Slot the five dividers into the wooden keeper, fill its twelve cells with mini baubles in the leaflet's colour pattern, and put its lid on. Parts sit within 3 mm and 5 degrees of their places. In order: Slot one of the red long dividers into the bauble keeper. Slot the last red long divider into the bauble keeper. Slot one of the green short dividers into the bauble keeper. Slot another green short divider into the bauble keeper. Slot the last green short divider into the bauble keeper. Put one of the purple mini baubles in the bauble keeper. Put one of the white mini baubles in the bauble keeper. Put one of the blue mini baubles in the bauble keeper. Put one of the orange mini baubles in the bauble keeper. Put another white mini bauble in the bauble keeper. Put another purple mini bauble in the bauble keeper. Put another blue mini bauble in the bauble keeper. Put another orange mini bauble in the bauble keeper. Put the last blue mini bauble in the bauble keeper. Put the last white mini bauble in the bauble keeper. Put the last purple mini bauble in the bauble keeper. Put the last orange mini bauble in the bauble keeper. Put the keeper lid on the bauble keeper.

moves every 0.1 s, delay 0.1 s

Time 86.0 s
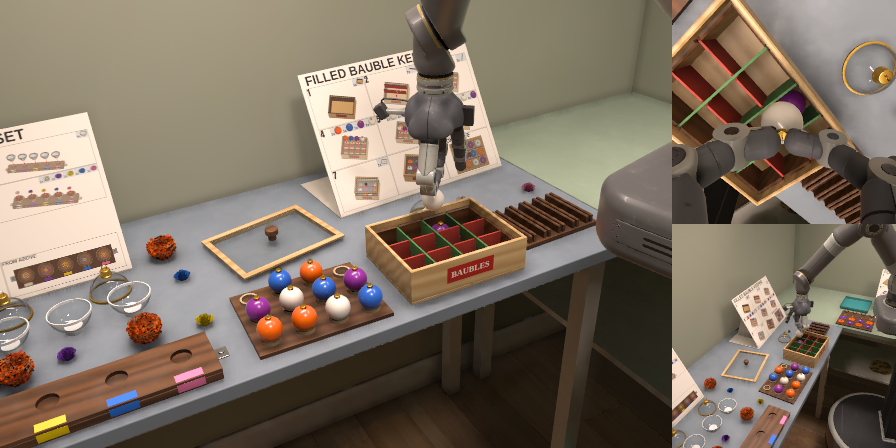C530 R535635507499600500533500594002t500485658i530606670m500510660r470606671e550495439

R531507513500503500500
R523509509
R514511506500501499500
R507510504
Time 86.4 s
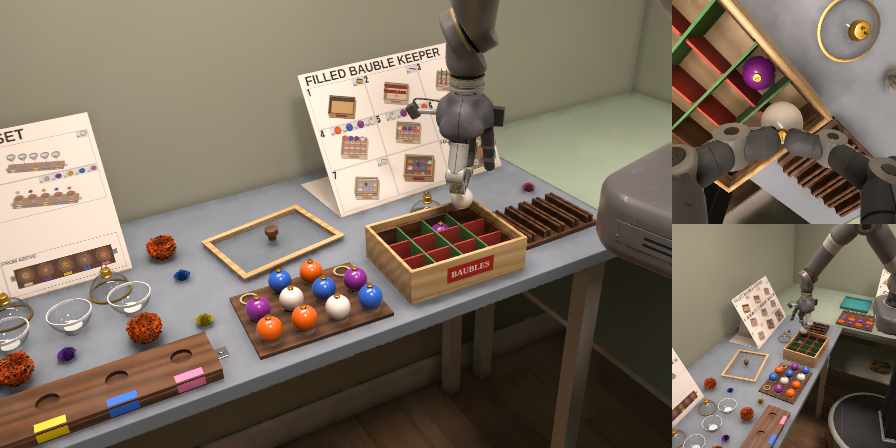C530 R548639512499600500536501593002t500485658i530606670m500510660r470606671e553495447

R502507501
R500504500
hold
hold
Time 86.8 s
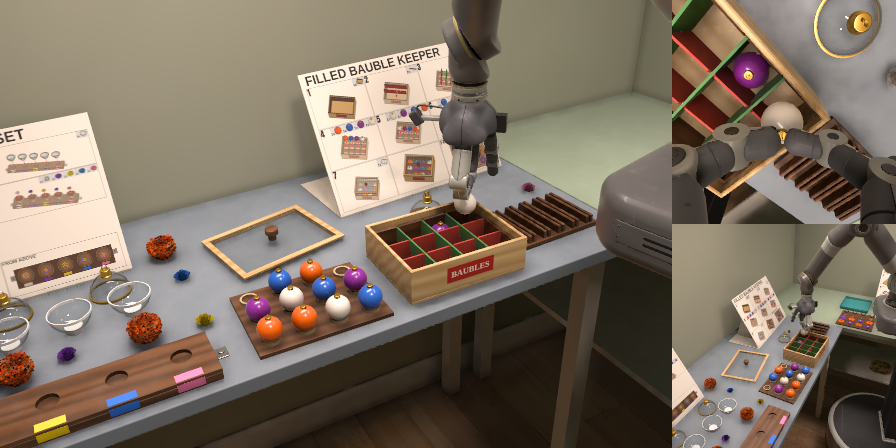C530 R549642513500600500537501593002t500485658i530606670m500510660r470606671e552497450

hold
R500502499
R500506499
R500511500
R500514500501501500500
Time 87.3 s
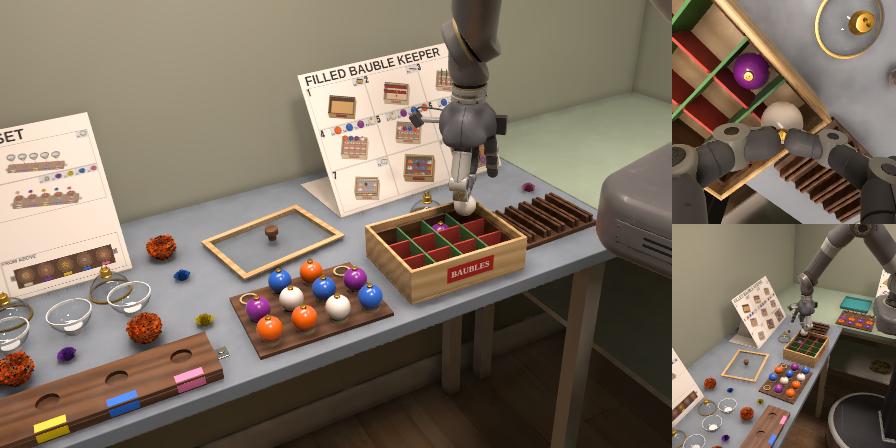C530 R549643512500600500536500593002t500485658i530606670m500510660r470606671e552497450

R500513500
R500511499
R500508500
R501505501
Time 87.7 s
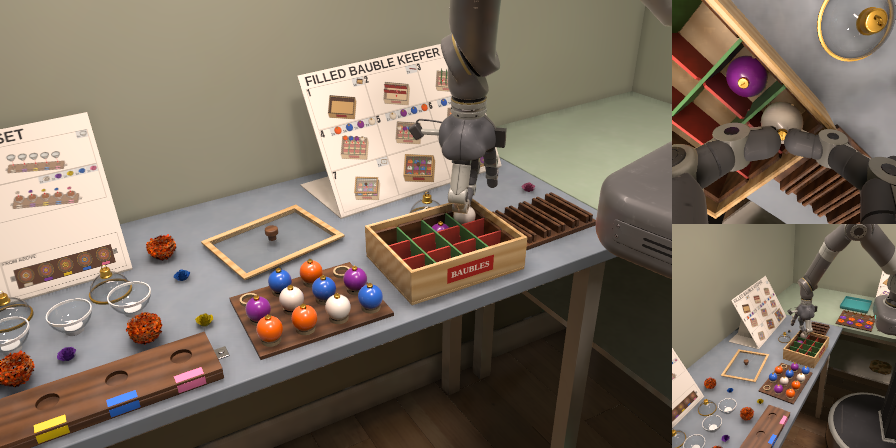C530 R549648512500600500537500593002t500485658i530606670m500510660r470606671e550500453

hold
R500500500
hold
hold
Ri500499500m500497499
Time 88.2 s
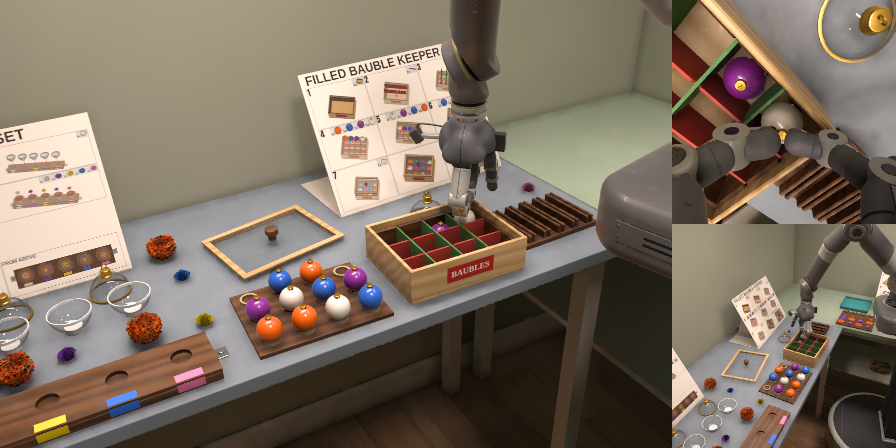C530 R549650512500600501537500593002t500485658i530606670m500510660r470606671e549501454

Rt500501500i500499500m500499500
Rt500499500i500501500m500501500
Rt500497500i500501500m500502500
Rt500496500m500504500
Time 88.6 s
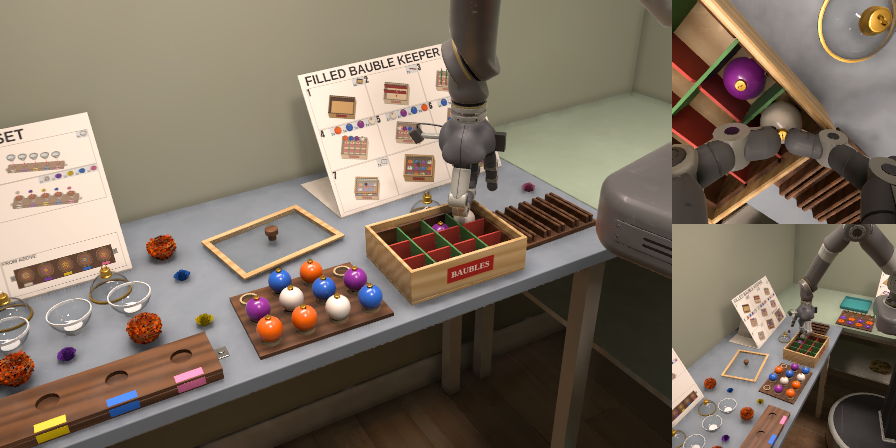C530 R549650512500600501537500593002t500485658i530606670m500511661r470606671e549501454

Ri500507495m500506500r500508495
Ri500512491r500513491
Ri500514490r500514490
Ri500511492r500511491
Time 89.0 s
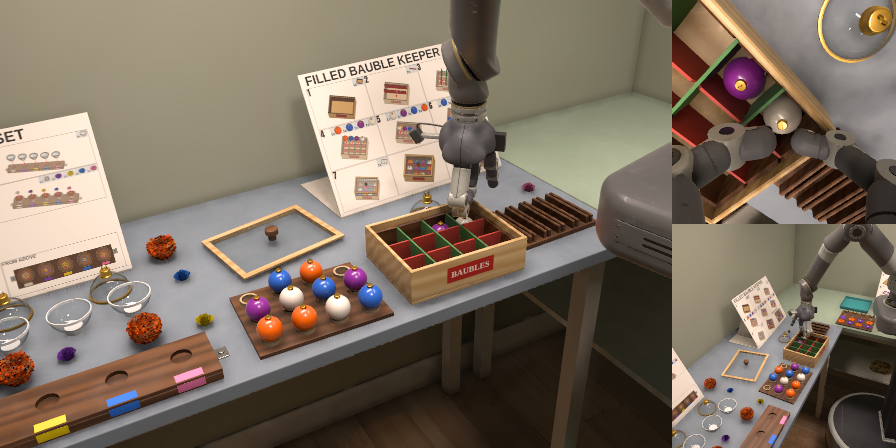C530 R549650512500600501537500593011t500482658i530614665m500516661r470615665e549501454

Ri500507494r500507494
Ri500504497
Rr500503498
hold
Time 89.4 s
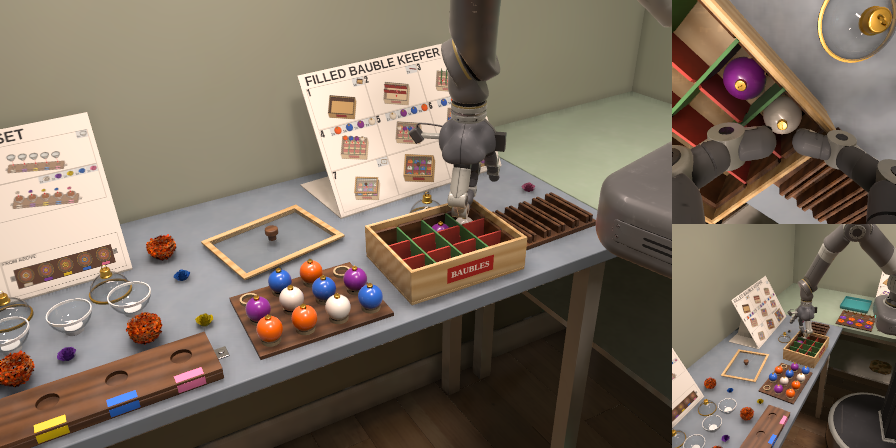C530 R549650512500600501537500593012t500481658i530624658m500517661r470623658e549501454

hold
R500495500
R500490499
R497489498500498500500
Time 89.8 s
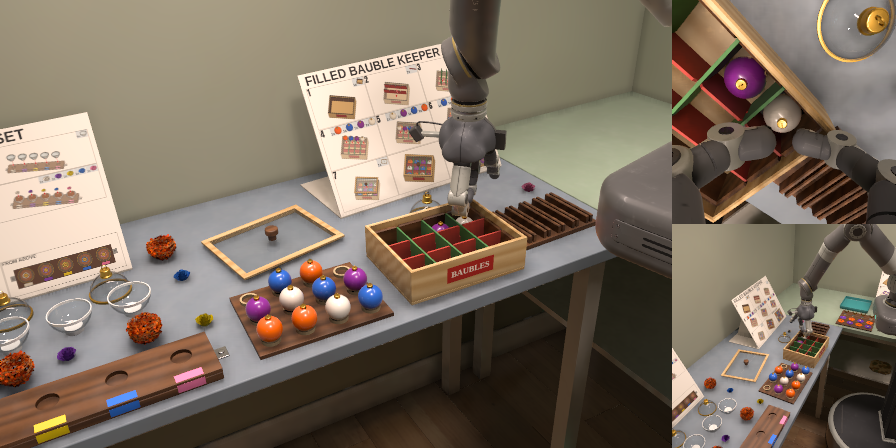C530 R549648513500600501537500593012t500481658i530624657m500517661r470625657e550500453

R492490497500496500500
R483491493500493500500
R474493489500489500500e495499484
R465495485500486500500e492502481
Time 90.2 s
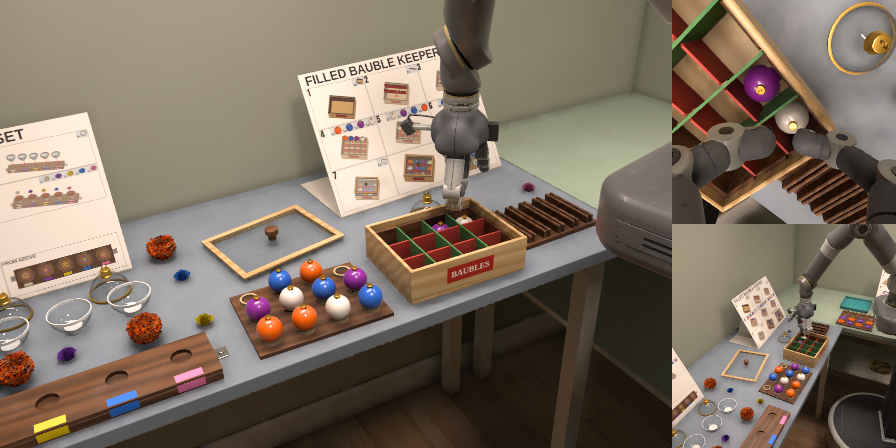C530 R541644509499600501527500596012t500481658i530624657m500517661r470625657e550498447

R460496483500483499500
R457496481500482500500
R457497481499482500500
R457498482499482500500
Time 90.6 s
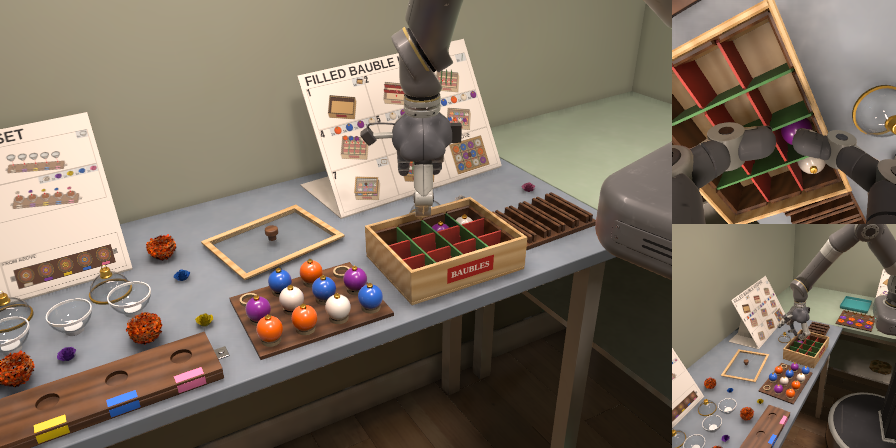C530 R525642502500600501504499600012t500481658i530624657m500517661r470625657e547498441

R456499482500482500500
R456499481500482500500
R457499481500482501500
R457500482500482501500
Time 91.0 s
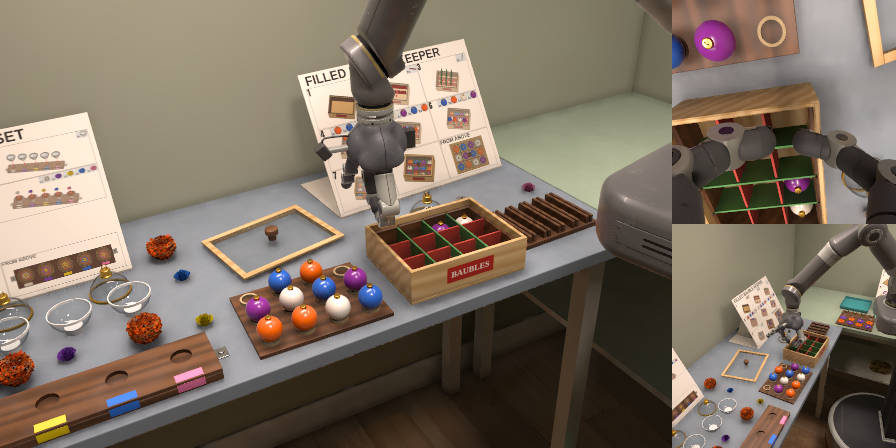C530 R504642492500600500472500596012t500481658i530624657m500517661r470625657e543502435

R457500482500482500500e488512491
R457501481500482500500e488513491
R457502481500482501500e488514494
R458503482500483501500e489515496
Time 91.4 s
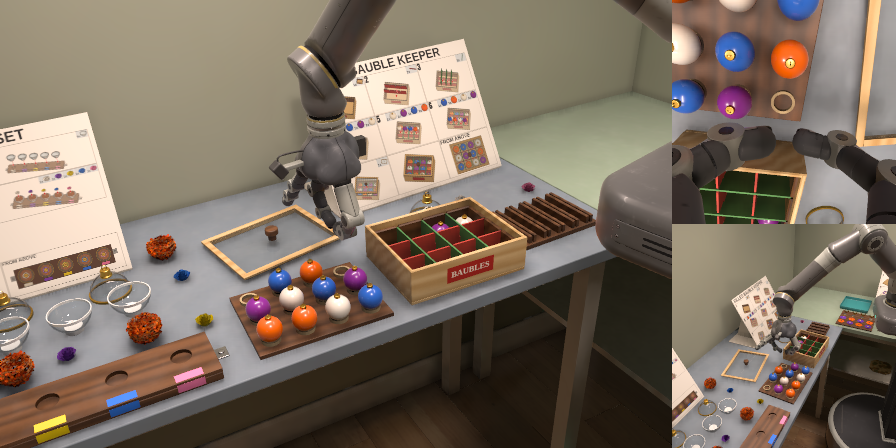C530 R487642485501600500450500586012t500481658i530624657m500517661r470625657e539506432

R460503483500483501500e489516497
R465504485500485500500
R470505487500487500500
R476507490500490501500
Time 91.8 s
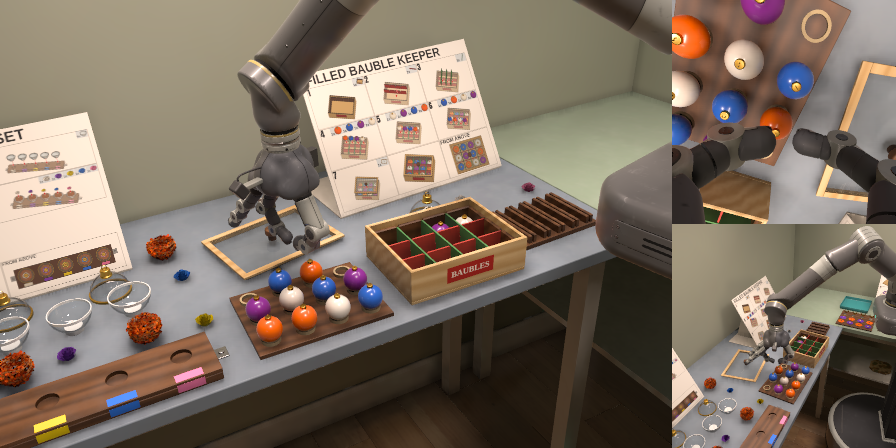C530 R469644476501600500428500570012t500481658i530624657m500517661r470625657e532516430

R483509493500493501500
R492509497
R497507499
hold
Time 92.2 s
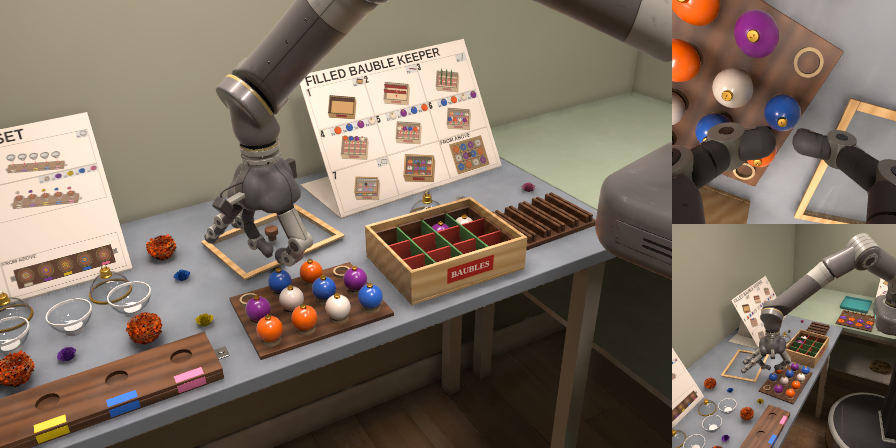C530 R464647475501600500424500565012t500481658i530624657m500517661r470625657e530520430

hold
hold
hold
R501503501
R502507502
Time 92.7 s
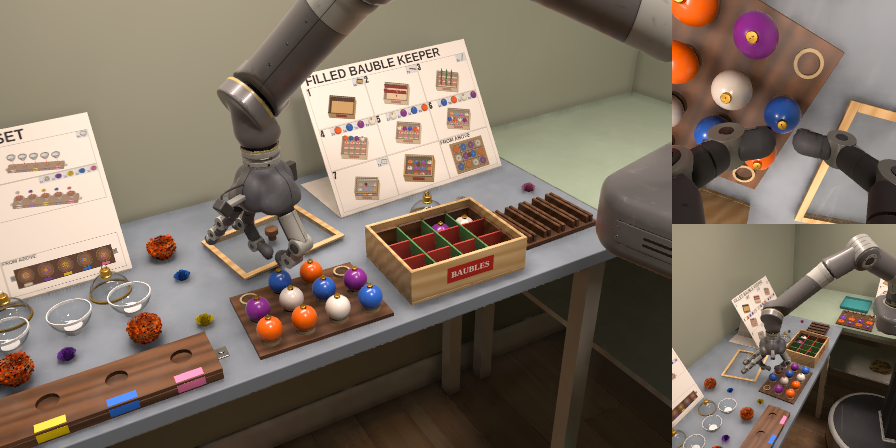C530 R464648475500600500424500565012t500481658i530624657m500517661r470625657e530520430

R502510502
R501511501
R500510500
R500506501
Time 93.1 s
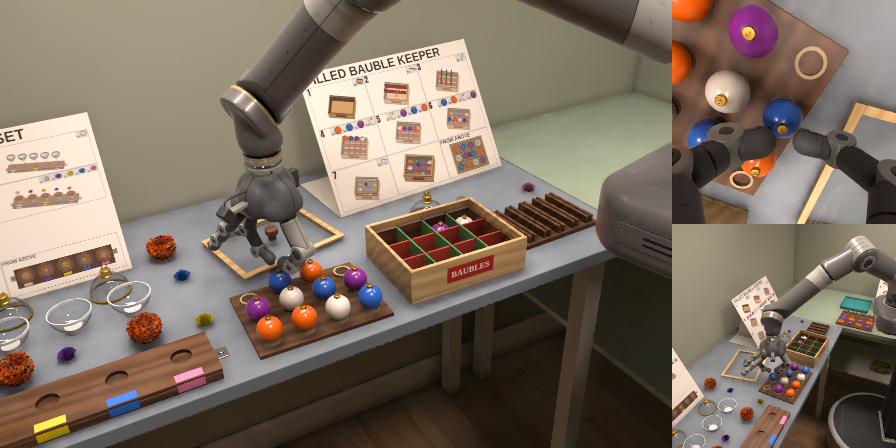C530 R464652475500600500424500565012t500481658i530624657m500517661r470625657e529522431

R500502501
hold
hold
Rt500505500m500494500
hold
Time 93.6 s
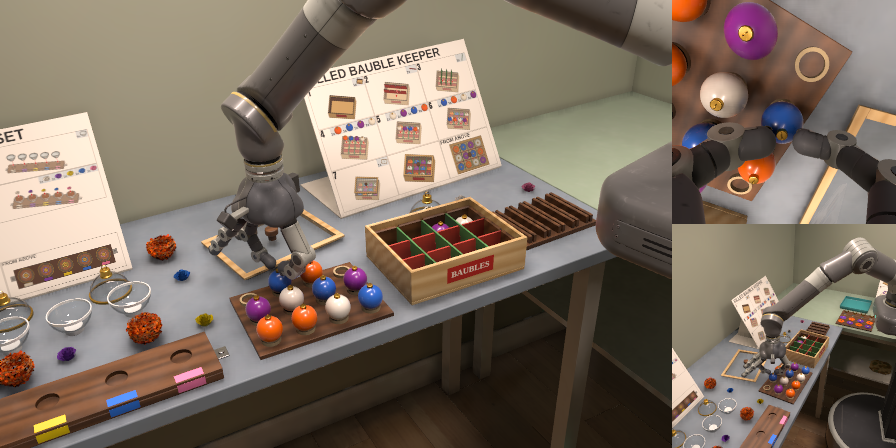C530 R464654475500600500424500565012t500481658i530624657m500517661r470625657e529523432

Rt500505500
Rt500504500m500494499
Rt500504500m500495500
Rt500500499m500497498r500499501
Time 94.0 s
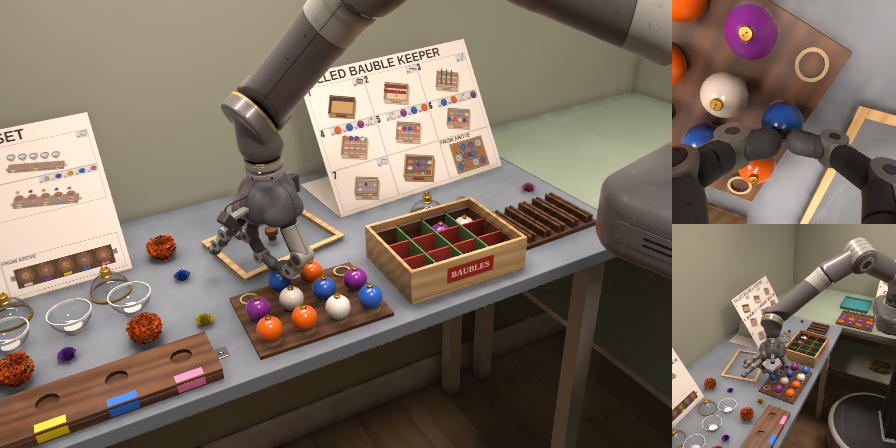C530 R464653475500600500424500565002t500486659i530624657m500511661r470625657e529523432

Rt500501498i500496503m500496497r500496504
R500501500i500493506r500493506
Rt500504498i500493506m500495498r500492506
R500499500i500492506r500494505
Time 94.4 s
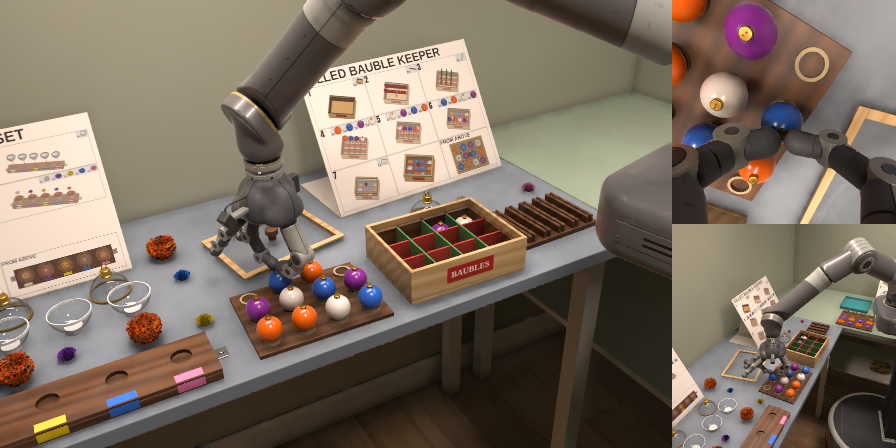C530 R464654475500600500424500565002t500485658i530621660m500510660r470621660e529523432

R500498500i500493505r500494505
R500497500r500493505
R501496500i500494504r500497502
R501495500
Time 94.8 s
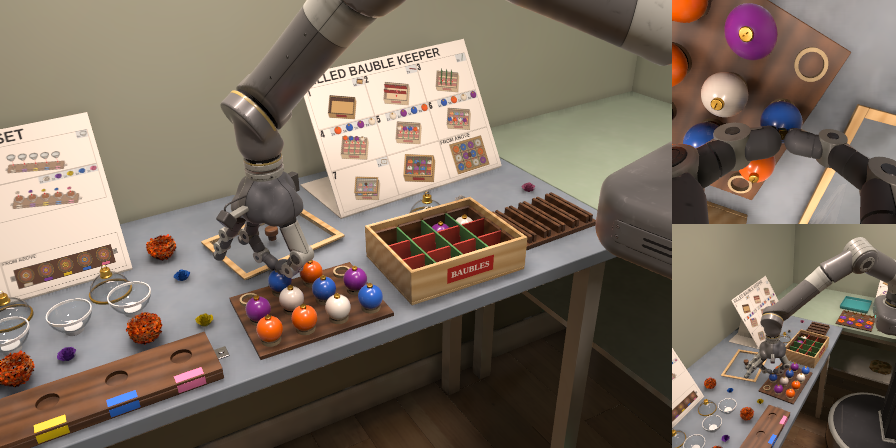C530 R464653475500600500424500565002t500486658i530613666m500511661r470614666e529523431

R500496500i500495503r500499501
R500498500
Ri500497502r500498501
Rr500502498
